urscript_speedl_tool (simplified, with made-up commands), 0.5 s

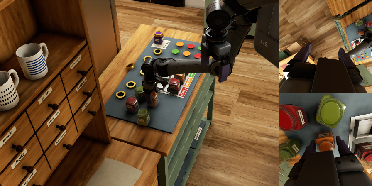R -37 1268 1356, 0 100 0, 41 0 91, 70. L 191 750 919, 0 100 0, -43 0 90, 94. Base. Camera 1333, -6 67 74, 100 8 0

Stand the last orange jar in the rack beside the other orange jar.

right: speedl(in_tool([0.000, 0.000, 0.001, 0.00, 0.00, 0.00]), a=5)
right: rq_move(134)
left: speedl(in_tool([0.000, 0.000, 0.000, 0.00, 0.00, 0.00]), a=5)
left: rq_move(0)
set_base([0.000, 0.000, 0.000])
